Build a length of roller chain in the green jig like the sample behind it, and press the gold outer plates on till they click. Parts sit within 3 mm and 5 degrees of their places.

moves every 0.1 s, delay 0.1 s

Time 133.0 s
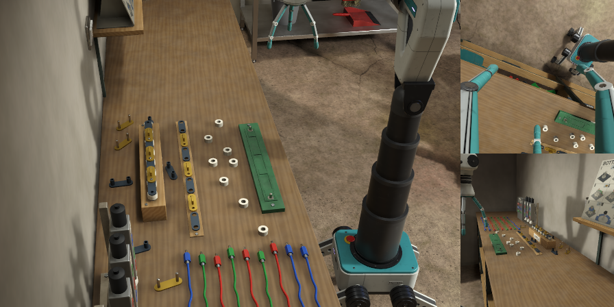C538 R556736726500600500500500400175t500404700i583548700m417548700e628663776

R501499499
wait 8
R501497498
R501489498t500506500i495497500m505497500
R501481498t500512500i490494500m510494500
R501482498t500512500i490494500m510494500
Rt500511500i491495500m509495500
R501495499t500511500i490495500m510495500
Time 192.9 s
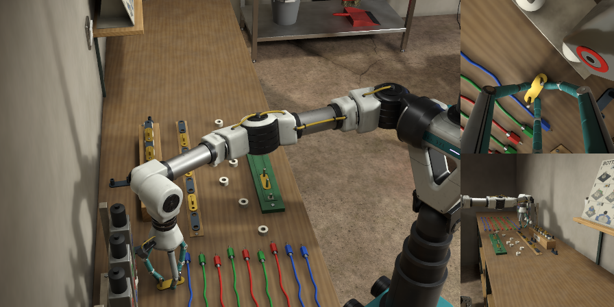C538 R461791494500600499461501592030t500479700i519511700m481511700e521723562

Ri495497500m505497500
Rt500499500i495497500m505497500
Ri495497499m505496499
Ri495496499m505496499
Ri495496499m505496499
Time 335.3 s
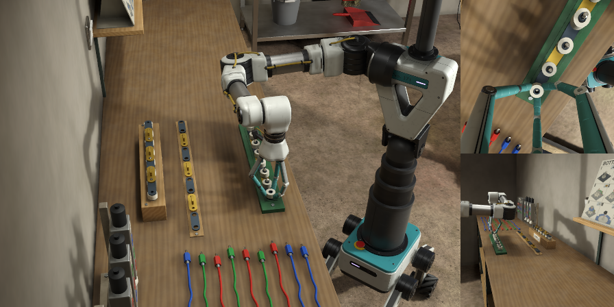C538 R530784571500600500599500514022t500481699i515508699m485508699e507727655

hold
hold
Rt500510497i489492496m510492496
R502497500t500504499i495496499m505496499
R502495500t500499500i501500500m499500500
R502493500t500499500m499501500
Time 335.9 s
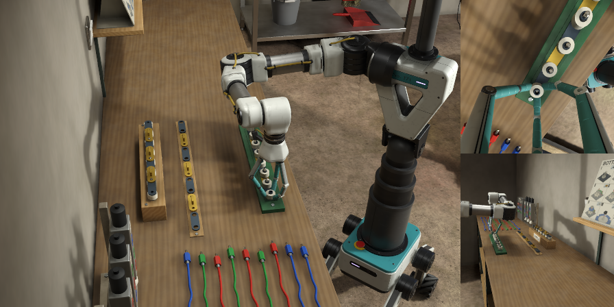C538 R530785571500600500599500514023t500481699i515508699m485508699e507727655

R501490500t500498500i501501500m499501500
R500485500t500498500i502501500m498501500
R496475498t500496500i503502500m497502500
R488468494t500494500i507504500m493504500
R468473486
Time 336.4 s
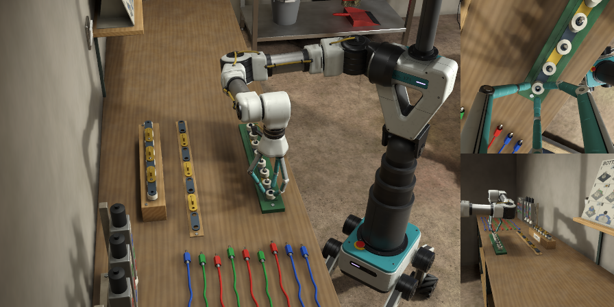C538 R529779571500600500599500514031t500476699i519510700m482510700e507726655

R449486478i504503500
R435499472
R430505470
R429508469
R429509470
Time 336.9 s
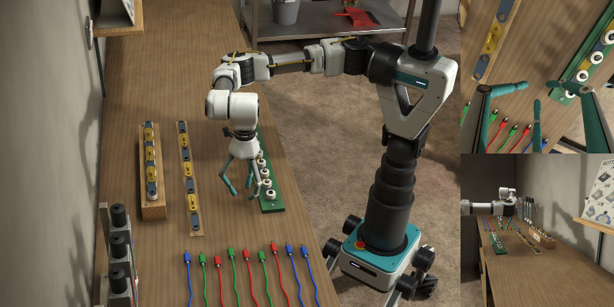C538 R507776561501600501599499514042t500473699i524514700m476513700e507723649

R430510471
R434511472
R446511477
R460511483
R477507490
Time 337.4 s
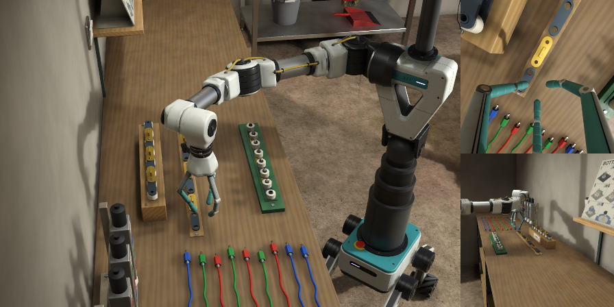C538 R482780550502600501599498514042t500473699i524514700m476513700e512720633

hold
hold
hold
hold
hold
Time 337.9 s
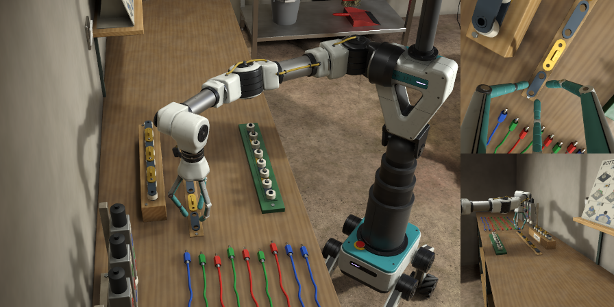C538 R475782548500600500599500514042t500473699i524514700m476513700e513720628

hold
hold
hold
R503498501
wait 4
R502507501
R503514501
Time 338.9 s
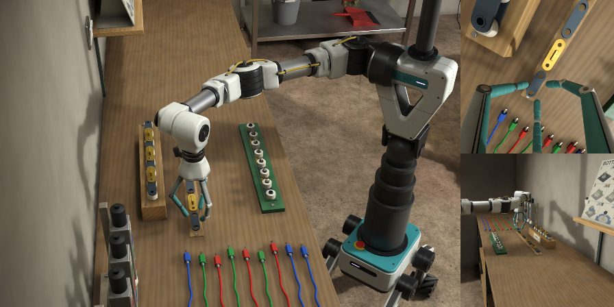C538 R475782548500600500599500514042t500473699i524514700m476513700e513720629

R503519501
R503516500
R502511501
R502507501
hold
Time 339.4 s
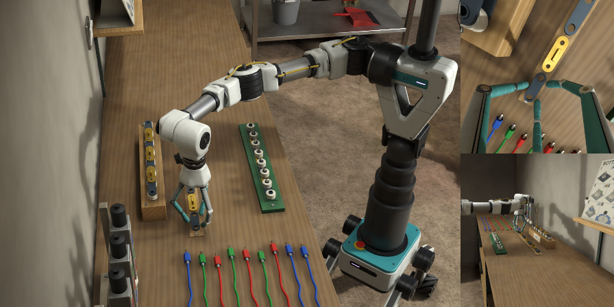C538 R476788548500600500599500514042t500473699i524514700m476513700e513723629

R502501500
hold
hold
hold
Rt500502500i497498500m503498500
Rt500504500i495497500m505497500
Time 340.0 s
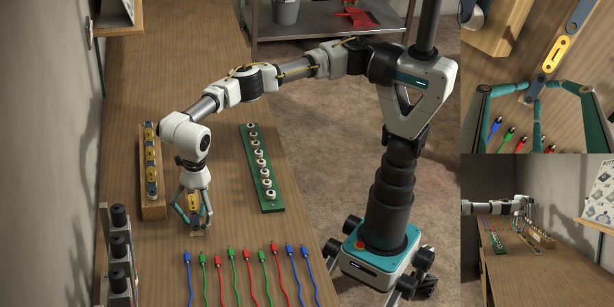C538 R476790548500600500599500514042t500473699i524514700m476513700e513724630

Rt500504500
Rt500504500i495497500m505497500
Rt500500501i495497500m505497500
Rt500499500i495497500m505497500
Ri501500500m505497500
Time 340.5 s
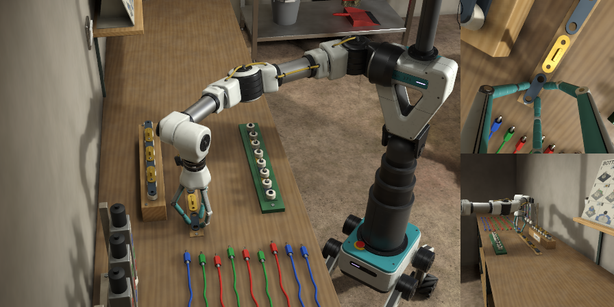C538 R476790548500600500599500514030t500476700i518510700m482510700e513724630

Rt500508498i495497498m505497498
Rt500514496i488493495m510494495
Rt500518495i483490493m514490493
Ri487489494m512488494
R502495501i493489496m508488496
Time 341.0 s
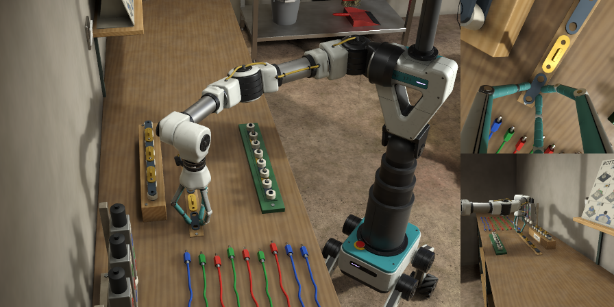C538 R476790548500600500599500514018t500478699i507509697m492509697e513724630

R502490501t500514496i498488498m504488497
R506481503i499488498m503488497
R513474506
R529473515i491492496m509491496
R546475525500499500500
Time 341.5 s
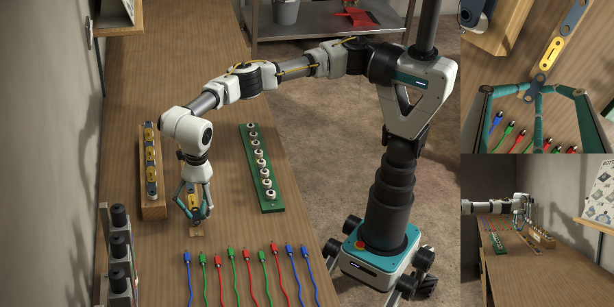C538 R478784549500600500599500514018t500477699i508508697m492508697e512722631

R558479533e487500546
R564481536
R567484536i494490497m506491497
R568485536500499499500
R568487536
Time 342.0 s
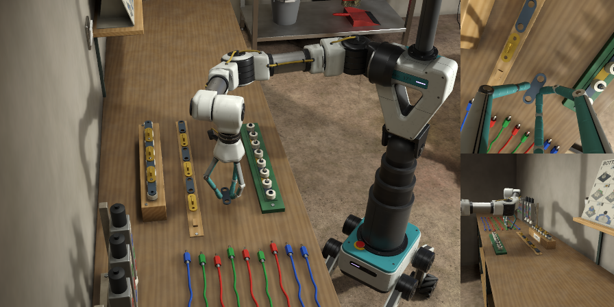C538 R501776562499600499599501515016t500477699i506508697m494508697e507721648

R567489537
R565494535501499499500i495490496m506490496
R560500532
R543511522
R524519512i493491496m507491496
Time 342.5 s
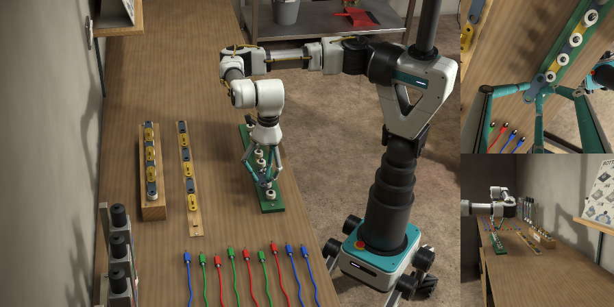C538 R527774576499600499599501516016t500477699i506508696m494508697e506723659

R509517504
R503510501
hold
hold
hold
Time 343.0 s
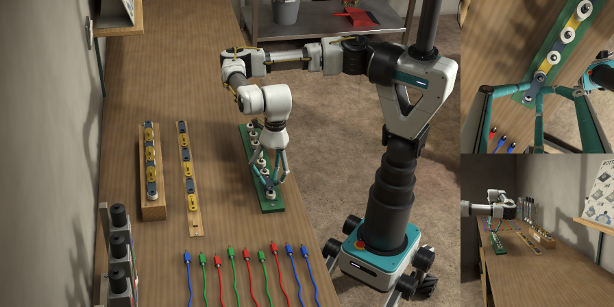C538 R531779578500600500599500516016t500477699i506508696m495508696e506725661

hold
hold
R501498500
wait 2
R501499500
R502501499
R502502499
R502504500
R502504500
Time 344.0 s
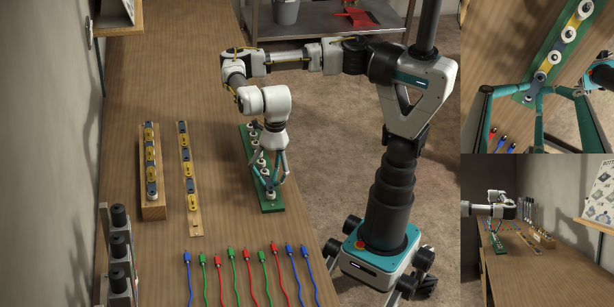C538 R531780578500600500599500516016t500477699i506508696m495508696e506725661

R502505501
R502504500
R501505500
hold
R501502500
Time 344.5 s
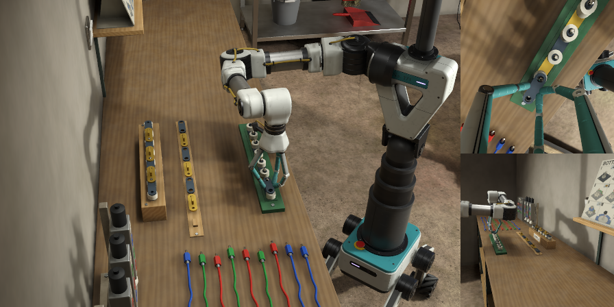C538 R531782578500600500599500516016t500477699i506508696m495508696e506726661

hold
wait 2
R502500500t500508498i497496498m503496498
R502501500t500499500i500500501m500500501
R502500500500499500500i501500500m499500500
R501499500t500498500i502500500m498500500
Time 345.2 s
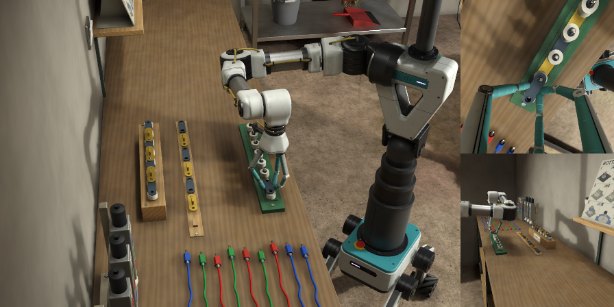C538 R531783578500600500599500516018t500475699i506509697m494509697e506727662

R501495500t500498500i502501500m498501500
R501492500t500498500i503501500m497501500
R502488500t500495500i513505501m487505501
R501484501t500496500i513504502m486504502
R495474502t500499500i512503502m488503502e499487503
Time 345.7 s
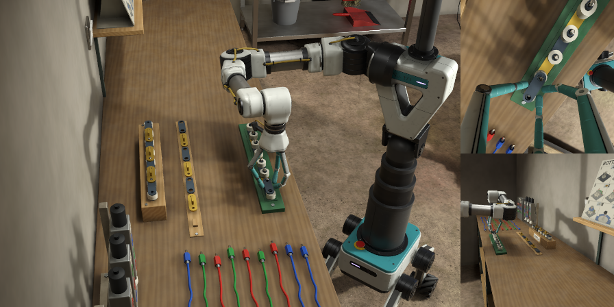C538 R531781578500600500599500517031t500471699i514512697m486512697e506726661

R486466503500501500500t500502500
R465472506t500503500i503500501m497500501
R444486509
R428501512500501500500
R422508513
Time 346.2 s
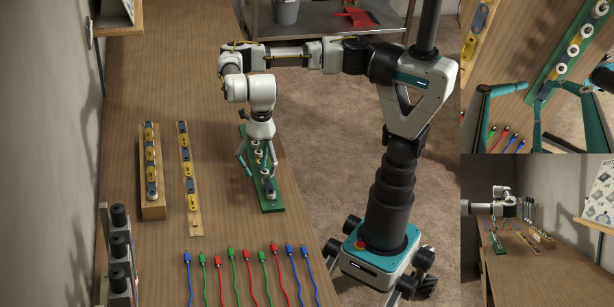C538 R518772580500600500599500516041t500472699i523514699m477514699e506721664

R421511513500501501500
R422513513
R424515513
R428516513500501501500
R441515511
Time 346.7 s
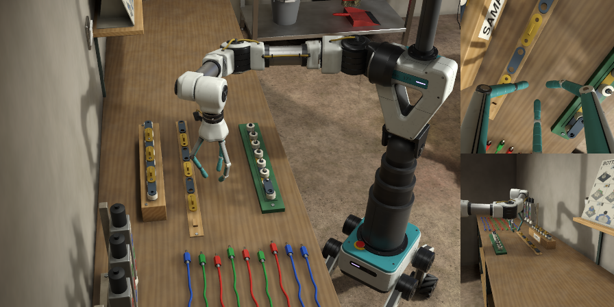C538 R485777585501600500599499515042t500473699i523514699m477513699e506722670

R456513508
R475508504
hold
hold
hold
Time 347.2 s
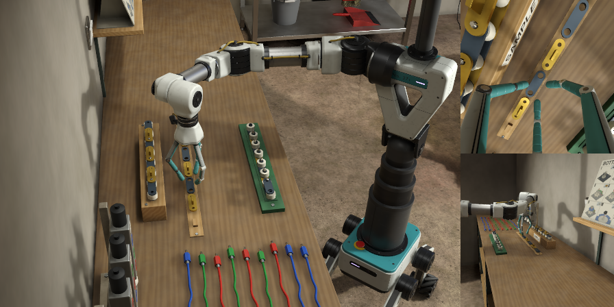C538 R470782587501600500599499515042t500473699i523514699m477513699e506723668

hold
R502507500
R502514500
R502518500
R501516500
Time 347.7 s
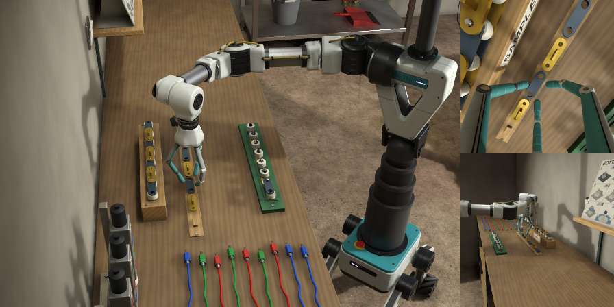C538 R470785587500600500599500515042t500473699i523514699m477513699e506724669

R501512500
R501508500
hold
hold
hold
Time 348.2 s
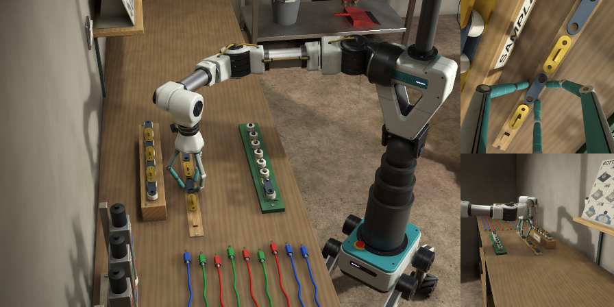C538 R470790587500600500599500515042t500473699i523514699m477514699e506726669

hold
Rt500504500i496497500m504498500
hold
Rt500504500i496497500m504498500
Rt500504500i496498500m504497500
Rt500504500i496498500m504497500
Rt500499500i499500500m504497500
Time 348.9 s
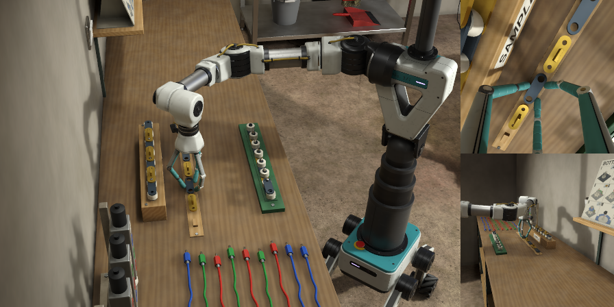C538 R470790587500600500599500515032t500477699i519511700m481512699e506726669

Rt500501500i499499500m501499500
Rt500507498i493495498m506496498
Rt500514496i486491495m511493495
Rt500516495i483489493m516490493
R502497501i488489495m512489495
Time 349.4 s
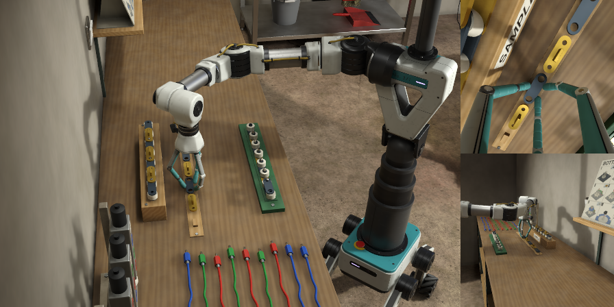C538 R470790587500600500599500515025t500478699i514510699m486510699e506726669

R502493501t500515496i490489496m510490496
R504486501i494490497m506490497
R506476501
R518471504i495489497
R537471510e501490519
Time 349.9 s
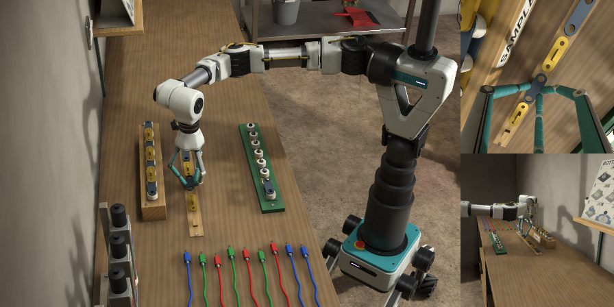C538 R470787587500600500599500515018t500478699i507509697m492509697e506725669

R556475515500499501500i496488497m504489498
R567479519
R571482519
R572484519
R572486519t500516495i496488497m504488497
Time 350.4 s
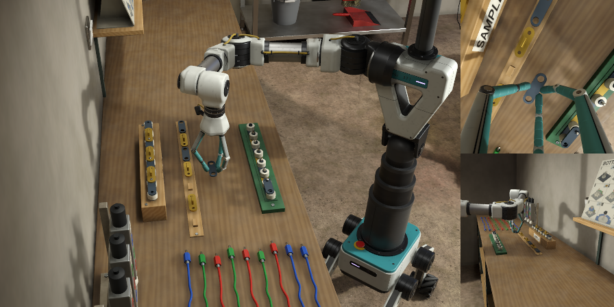C538 R491777593498600499599502515018t500478699i507509697m492509697e507722679

R573487520501499498500
R570492519
R566498518i497488497m503488497
R552508514
R533518509
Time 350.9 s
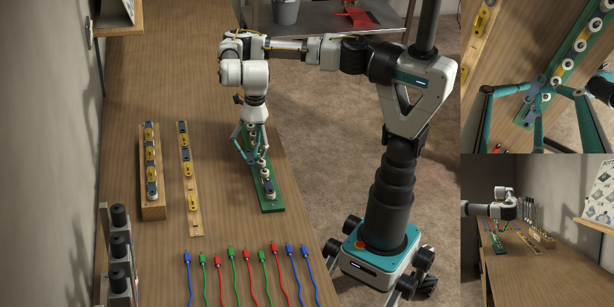C538 R517773600499600500599501516018t500477699i508508697m492508697e508721686

R515520504i498488497m503488497
R505514501
hold
hold
Ri499488498m502488498
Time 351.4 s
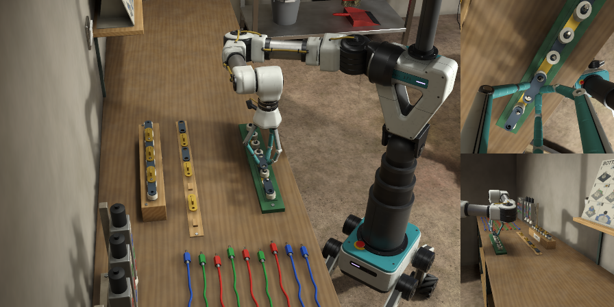C538 R527779603500600500599500516018t500477699i508508697m492508697e509723688

hold
hold
R502500500500499500500i491492495m509492495
R503501500500498501500
R503503500
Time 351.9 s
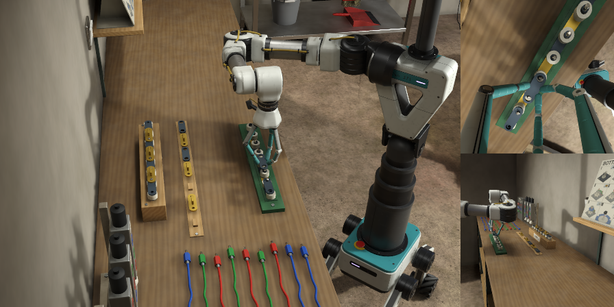C538 R527779603500600500599500516018t500477699i508508697m492508698e509723688

R502504499t500516496i494490497m505490497
R501504499i493491497m506491497
R501504500
R502504500
R502504501
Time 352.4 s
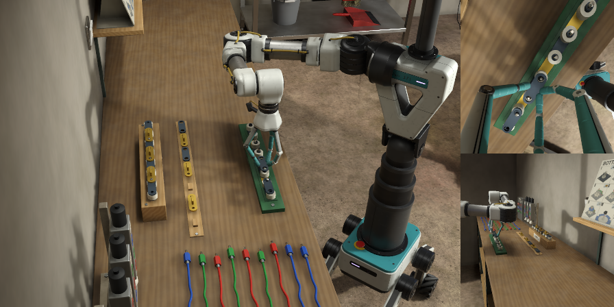C538 R527781603499600500598501518016t500477699i506509697m494509697e509724688

R502503500
hold
hold
hold
hold
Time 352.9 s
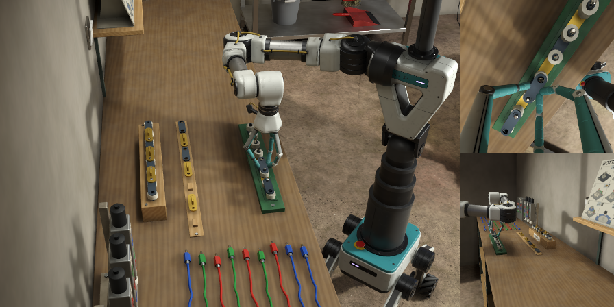C538 R528783603499600500598501518016t500478699i505509696m494509697e509724688

R501498500
R501497500
hold
R501497500500499500500
R501499500
R501501500
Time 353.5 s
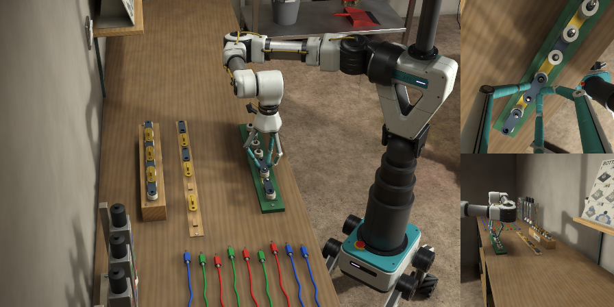C538 R527782603499600500598501518016t500478699i505509697m494509697e509724688

hold
hold
Ri495490497
hold
hold
R501499500t500508498i497495498m503495498
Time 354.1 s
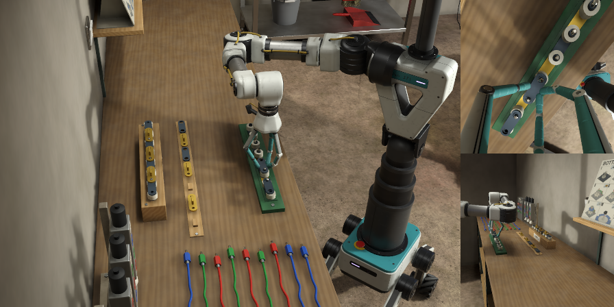C538 R527783603499600500598500519016t500478699i506509697m494509697e509724688

R501500500t500501500i499500500m500500501
Rt500499500i501500500m499500500
R502498500t500498500i502500500m498500500
R502495500t500498500i502500500m498500500
R502491500t500498500i503501500m497501500
R501488500t500494500i512504501m488504501
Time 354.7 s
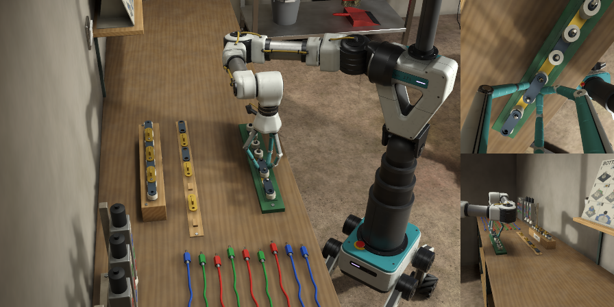C538 R527783603499600500598500519020t500475700i507510697m492510697e509724688

R500484501t500495500i513504502m487504502e500493504
R496475502t500498500i512502502m489503502
R489469505t500502500m494501501
R471474512t500503500i503500501
R453486520500501500500
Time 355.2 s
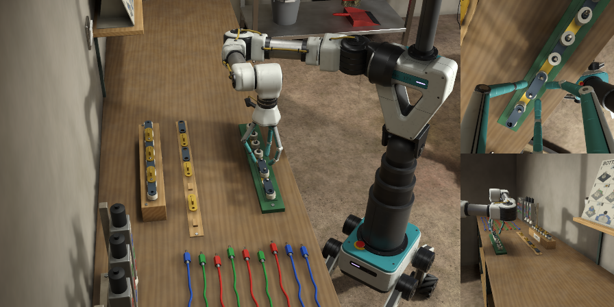C538 R526775603499600500598501519041t500471700i522513699m478514699e508721688

R439498525i501500500
R434505527500502500500i501500500
R433508527
R433509527500502501500
R433510527
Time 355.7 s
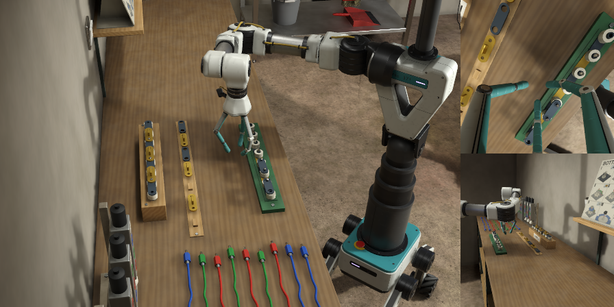C538 R502774613501600500599499517042t500473700i523514699m477514699e512721699

R433511527
R435512526500501501500
R439512524
R451512519500501501500
R465511515500501501500
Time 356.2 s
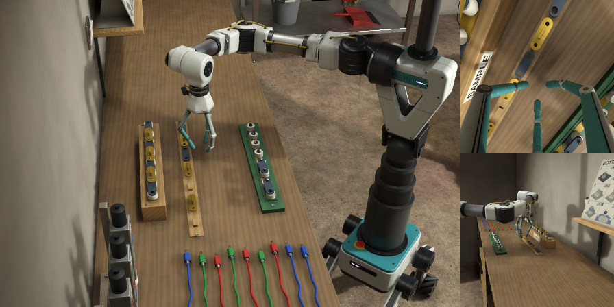C538 R474779623501600500599499515042t500473700i523514699m477514699e513721702

R480507508e499498498
hold
hold
hold
hold
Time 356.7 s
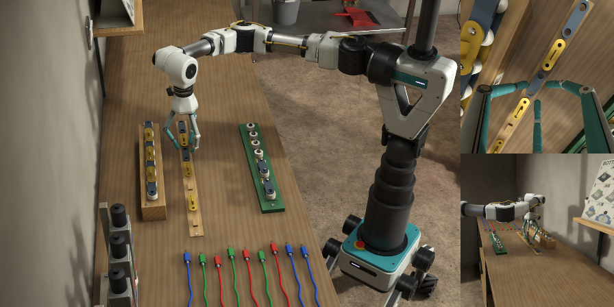C538 R464782627500600500599500515042t500473700i523514699m477514699e513721702

R502498500
hold
hold
R502498500
hold
R502498500
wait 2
R502506500
R502514500
R502518500
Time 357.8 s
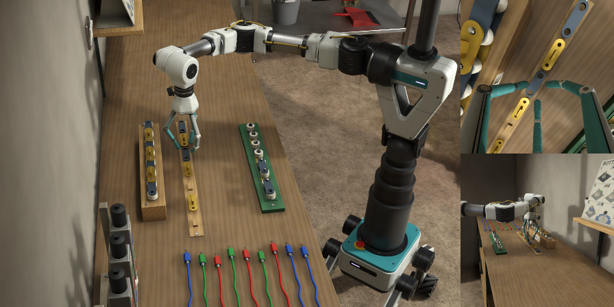C538 R464782627500600500599500515042t500473700i523514699m477514699e513721702

R501516500
R501511500
R501507501
R502504501
hold
